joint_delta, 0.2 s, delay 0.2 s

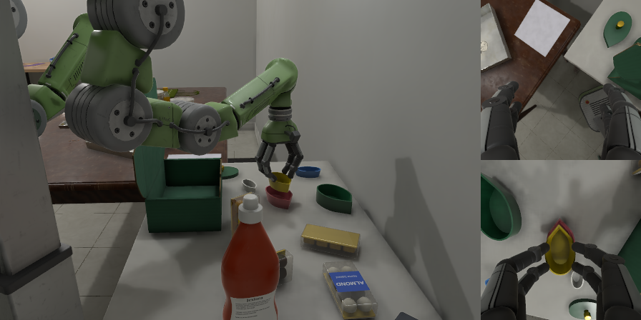R joints 14 -24 84 48 126 138 -27, 463 -296 84, -1 -2 -100, -77 64 0, 33, tips 18 -24 146, 18 25 146, -18 25 146, -18 -27 146. L joints -1 -47 87 92 59 -147 122, 430 195 208, 34 0 -94, -43 -89 -16, 126, tips 18 74 147, 18 -74 147, -18 -74 147, -18 74 147. Torso joints 780. Base. Camera -399 -627 473, 83 43 -36, 46 -89 -1

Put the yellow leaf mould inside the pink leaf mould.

R499499490507506490506485t500503500i500494499m500494499r500508498 L500500499501500500500500 B500500500
